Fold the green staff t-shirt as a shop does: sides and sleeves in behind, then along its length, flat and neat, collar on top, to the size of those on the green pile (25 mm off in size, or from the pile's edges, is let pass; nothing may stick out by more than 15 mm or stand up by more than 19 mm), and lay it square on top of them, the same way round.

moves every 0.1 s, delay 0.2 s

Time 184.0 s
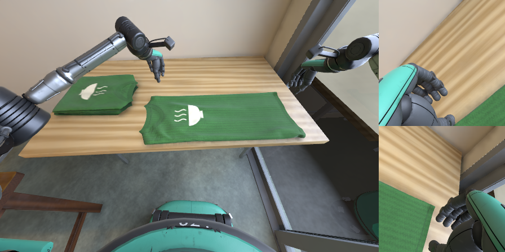C554 R607582359500600500513500599031t515524624i521570625m504570626r488571622l473572609e616560256 L468582378500600500487500401032t515476624i521430625m504430625r487430622l473428609e407549292 E503546

B503553421
B503554418
B503554418
L500500500 B504553420
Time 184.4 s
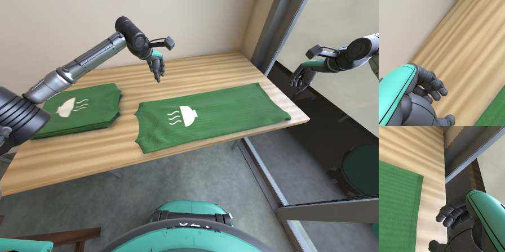C554 R607582359500600500513500599031t515524624i521570625m504570626r488571622l473572609e617560255 L468582378500600500487500401032t515476624i521430625m504430625r487430622l473428609e407549292 E503546

B503550425
B502546431
B502541439
B501534448
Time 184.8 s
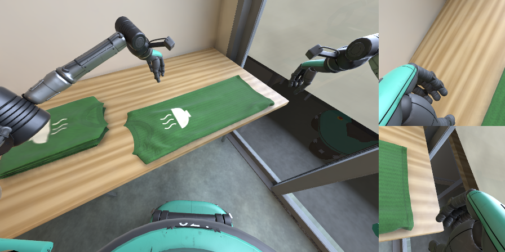C554 R607582359500600500513500599031t515524624i521570625m504570626r488571622l473572609e617560255 L468583378500600500487500401032t515476624i521430625m504430625r487430622l473428609e408549291 E503546

B501526460
B500518472
B500510485
hold
